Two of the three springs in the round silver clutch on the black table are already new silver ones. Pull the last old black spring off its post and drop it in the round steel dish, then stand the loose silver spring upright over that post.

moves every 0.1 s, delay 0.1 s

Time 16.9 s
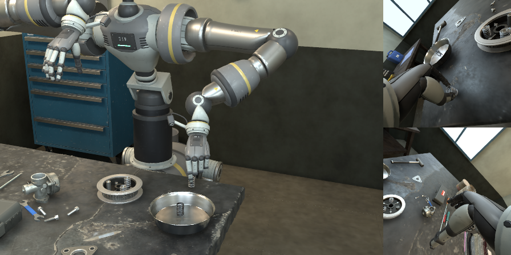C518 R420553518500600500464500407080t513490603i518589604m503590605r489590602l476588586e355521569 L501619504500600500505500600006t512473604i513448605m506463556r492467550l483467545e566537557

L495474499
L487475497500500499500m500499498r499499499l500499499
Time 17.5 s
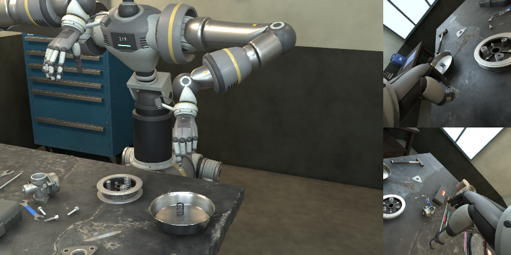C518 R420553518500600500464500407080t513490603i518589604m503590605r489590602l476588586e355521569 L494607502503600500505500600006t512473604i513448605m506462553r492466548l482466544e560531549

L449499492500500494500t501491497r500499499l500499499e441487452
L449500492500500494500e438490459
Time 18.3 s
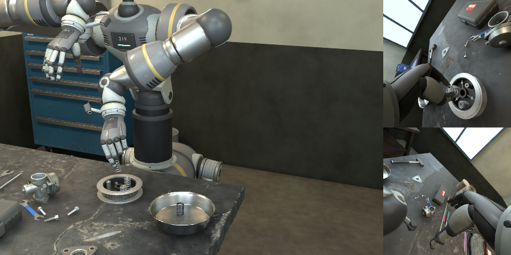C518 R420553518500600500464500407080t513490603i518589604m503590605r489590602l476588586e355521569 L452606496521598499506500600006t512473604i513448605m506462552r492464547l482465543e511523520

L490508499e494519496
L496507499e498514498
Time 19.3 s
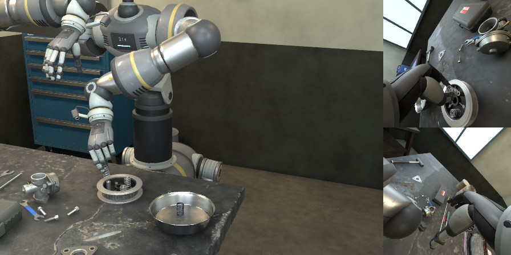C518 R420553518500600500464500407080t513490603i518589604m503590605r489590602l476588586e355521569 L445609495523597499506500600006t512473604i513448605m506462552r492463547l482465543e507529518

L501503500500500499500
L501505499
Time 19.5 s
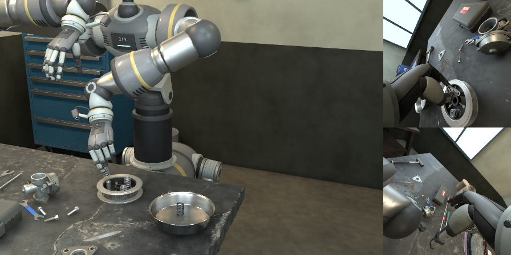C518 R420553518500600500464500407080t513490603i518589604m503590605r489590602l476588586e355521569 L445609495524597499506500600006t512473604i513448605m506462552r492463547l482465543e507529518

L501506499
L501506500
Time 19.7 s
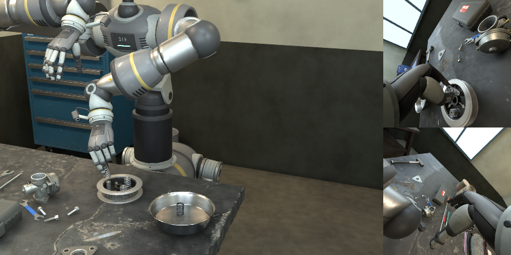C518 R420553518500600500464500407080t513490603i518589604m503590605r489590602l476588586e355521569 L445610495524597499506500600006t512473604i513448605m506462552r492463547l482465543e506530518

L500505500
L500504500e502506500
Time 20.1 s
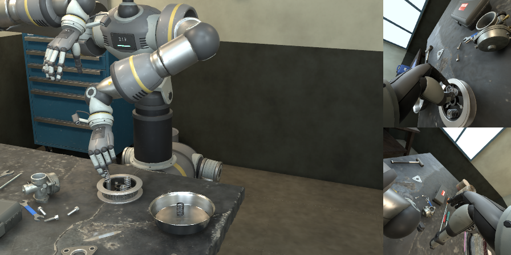C518 R420553518500600500464500407080t513490603i518589604m503590605r489590602l476588586e355521569 L445612495524597499506500600006t512473604i513448605m506462552r492463547l482465543e506532518

L501502500500500502500
L501502500500500504500
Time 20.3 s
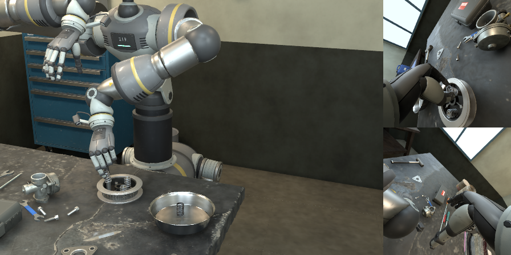C518 R420553518500600500464500407080t513490603i518589604m503590605r489590602l476588586e355521569 L445613495524597499506500600006t512473604i513448605m506462552r492463547l482465543e506532518

L503503500500500507500
L505504500501500510500
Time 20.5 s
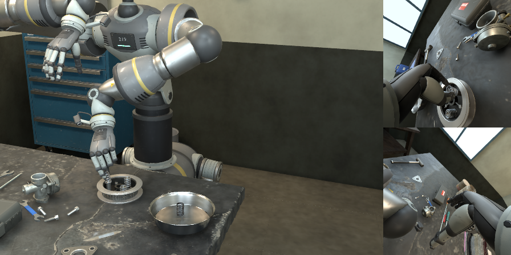C518 R420553518500600500464500407080t513490603i518589604m503590605r489590602l476588586e355521569 L445613495521598499506500600006t512473604i513448605m506462552r492463547l482465543e508533518

L505504500501500513500t502491498
L504505500500500513500
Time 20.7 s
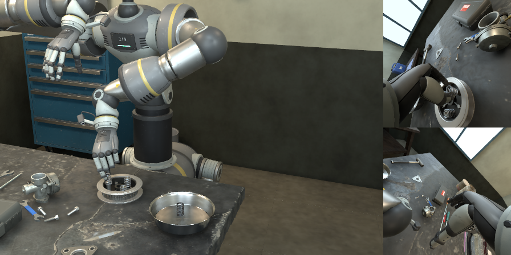C518 R420553518500600500464500407080t513490603i518589604m503590605r489590602l476588586e355521569 L446614495514599500506500600006t512473604i513448605m506462552r492463547l482465543e512534519

L503507500500500509500
L502508500500501505500e505501502
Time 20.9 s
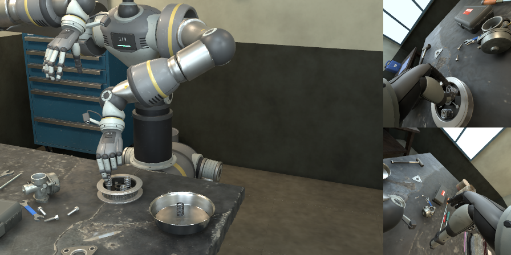C518 R420553518500600500464500407080t513490603i518589604m503590605r489590602l476588586e355521569 L447615495504600500506500600006t513473604i513448605m506462552r492463547l482465543e517535520

L501506500e498496500
L500503500e496495499
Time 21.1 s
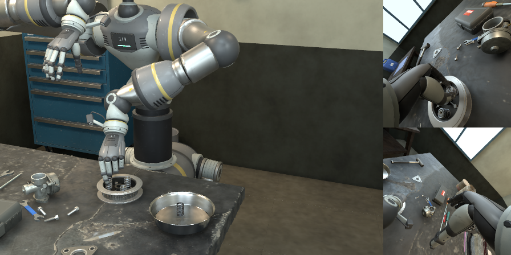C518 R420553518500600500464500407080t513490603i518589604m503590605r489590602l476588586e355521569 L447617495500600500506500600006t513473604i513448605m506462552r492463547l482465543e519536520

L500502500
hold
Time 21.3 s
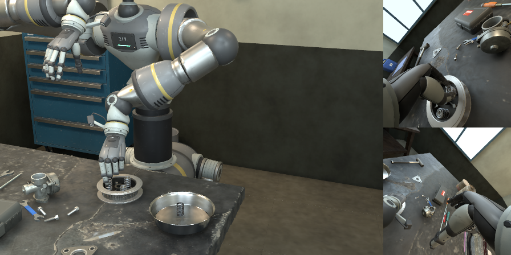C518 R420553518500600500464500407080t513490603i518589604m503590605r489590602l476588586e355521569 L447618495500600500506500600006t513473604i513448605m506462552r492463547l482465543e518535520

hold
hold
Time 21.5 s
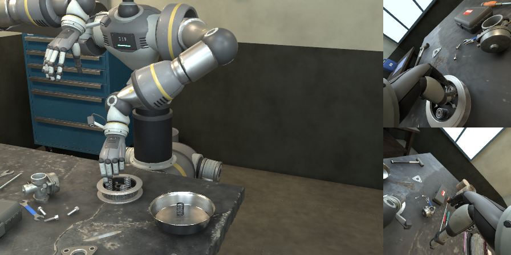C518 R420553518500600500464500407080t513490603i518589604m503590605r489590602l476588586e355521569 L447618495500600500506500600006t513473604i513448605m506462552r492463547l482465543e518535520

L500500500t500495499i501505499
L500501500t500499500i500501500
Lt500501500i500499500
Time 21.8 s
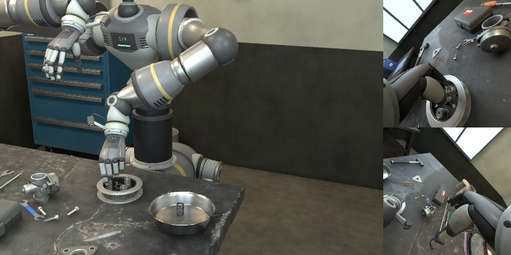C518 R420553518500600500464500407080t513490603i518589604m503590605r489590602l476588586e355521569 L447618495500600500506500600006t513474604i513448605m506462552r492463547l482465543e518535520

L500500500
L500499500t500501500i500499500
L500497500t500501500i500499500
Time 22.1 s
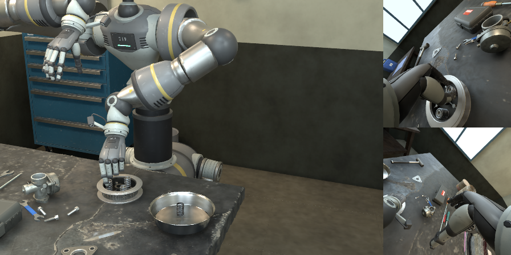C518 R420553518500600500464500407080t513490603i518589604m503590605r489590602l476588586e355521569 L447618495500600500506500600008t513475604i513446605m506462552r492463547l482465543e518535520

L500494500t500504500i500496500
L500489500
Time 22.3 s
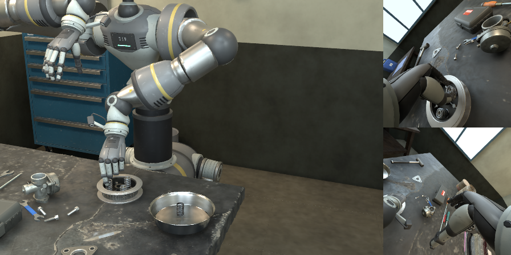C518 R420553518500600500464500407080t513490603i518589604m503590605r489590602l476588586e355521569 L447618495500600500506500600009t513475604i513445605m506462552r492463547l482465543e518534520

L500482500t500504500m500501504r500500502l500501501
L501476500m500501505r500502505l500502505
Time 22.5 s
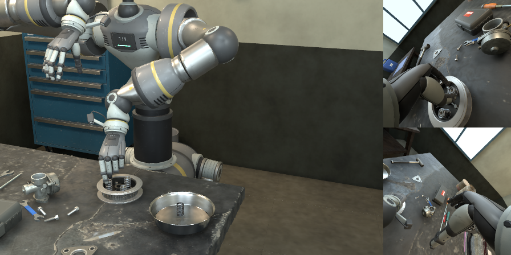C518 R420553518500600500464500407080t513490603i518589604m503590605r489590602l476588586e355521569 L447615495500600500506500600013t513478604i513443605m506462552r492463547l482465543e518533520

L505471502501501500500i500499500m500500505r500503504l500501503
L510468505501503500500m499500505r500502504l501502503
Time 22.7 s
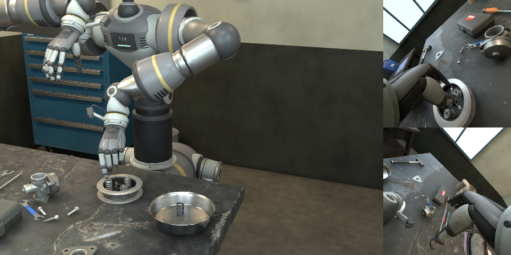C518 R420553518500600500464500407080t513490603i518589604m503590605r489590602l476588586e355521569 L447610495500600500506500600015t513480604i513442605m506463556r492464549l482466544e520530521

L517468509500506500500m499500505r500500503l501501503
L524469512500509500500m500501503r500499503l500500503
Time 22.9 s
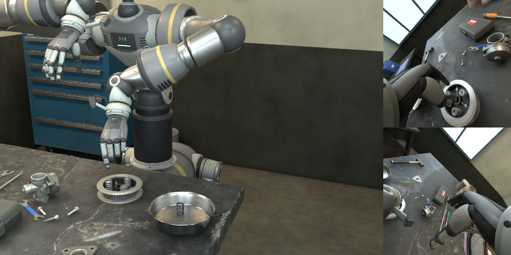C518 R420553518500600500464500407080t513490603i518589604m503590605r489590602l476588586e355521569 L449603496500600500508500600016t513480604i513441605m506463558r492466552l482467546e524526523

L530471515500511500500m500500502r500500502
L532474517500511500500l500500501
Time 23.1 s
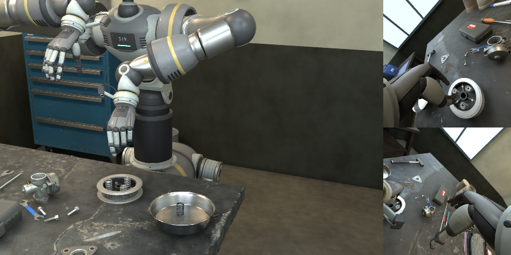C518 R420553518500600500464500407080t513490603i518589604m503590605r489590602l476588586e355521569 L455596498500600500515500599016t513480604i513441605m505463561r492466554l482467549e532522527

L529478515501510500500r500501501
L525482513501509499500
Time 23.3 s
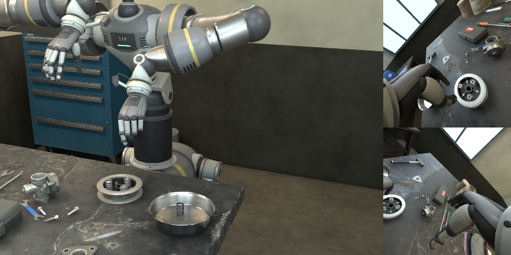C518 R420553518500600500464500407080t513490603i518589604m503590605r489590602l476588586e355521569 L462590502500600500524501597016t513480604i513441605m505463562r492466555l482467549e543521534

L519486509500507500500
L513491507500505500500
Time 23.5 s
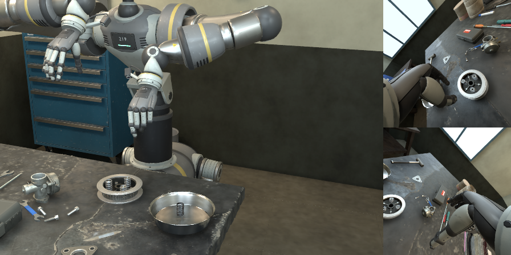C518 R420553518500600500464500407080t513490603i518589604m503590605r489590602l476588586e355521569 L466587504500600500529500596016t513480604i513441605m505463562r492466555l482467550e551521540

L508495504
L505496502500501500500
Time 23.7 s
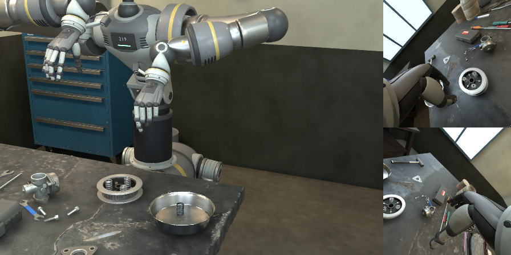C518 R420553518500600500464500407080t513490603i518589604m503590605r489590602l476588586e355521569 L470584506500600500534500594016t513480604i513441605m505463562r492466555l482467550e555523544

hold
hold
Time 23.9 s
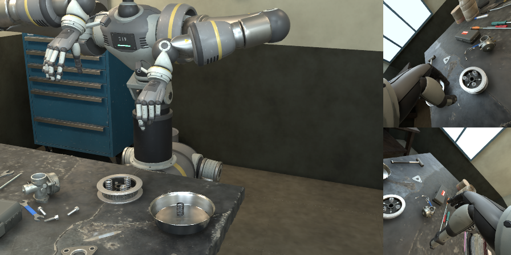C518 R420553518500600500464500407080t513490603i518589604m503590605r489590602l476588586e355521569 L472583507500600500535500594016t513480604i513441605m505463562r492466555l482467550e557523545

hold
hold
